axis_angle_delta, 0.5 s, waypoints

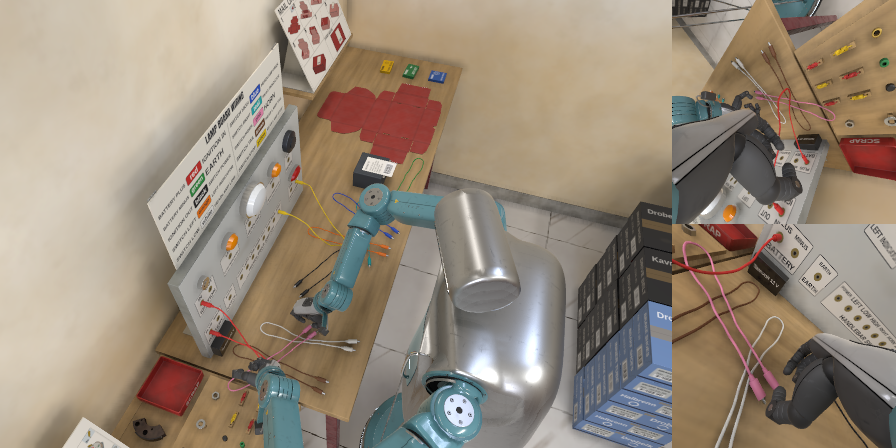R 450 -55 20, -11 1 -99, 98 -15 -11, 12, tips 17 27 106, 18 65 107, 6 43 74. L 519 197 206, 92 -8 -38, 32 70 64, 13, tips 17 -27 106, 17 -67 108, 6 -43 74. Base. Camera 154 583 1329, 20 -61 -77, -95 -32 0

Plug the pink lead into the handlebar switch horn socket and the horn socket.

right position: 0.0 0.2 -2.5; rotation: 0.11 0.59 0.80 5.8; gripper: 1.2; thumb: 0.0 0.0 0.0; index: -0.1 0.1 0.0; middle: 0.0 0.0 0.0
left gripper: 1.3; thumb: 0.0 0.0 0.0; index: 0.0 0.0 0.0; middle: -0.1 -0.1 0.0
